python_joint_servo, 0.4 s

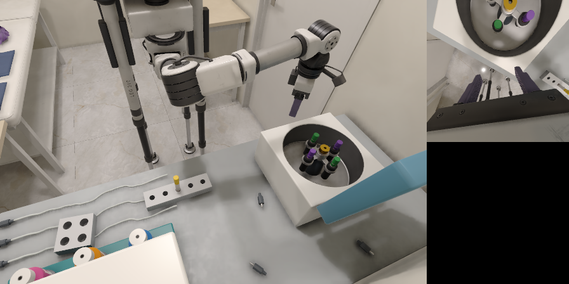R joints 10 112 -78 102 -66 97 49, 572 333 266, 0 0 -100, 72 -70 0, 70. Torso joints 590. Base. Camera 1017 -130 775, -59 24 -77, 35 94 3
arm.servo_j([0.178, 1.955, -1.356, 1.775, -1.153, 1.689, 0.864])
arm.gripper.move(0.070)
torso.move(0.590)
base.move(0.000, 0.000, 0.000)

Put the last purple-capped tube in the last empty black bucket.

arm.servo_j([0.177, 1.975, -1.315, 1.907, -1.110, 1.658, 1.003])
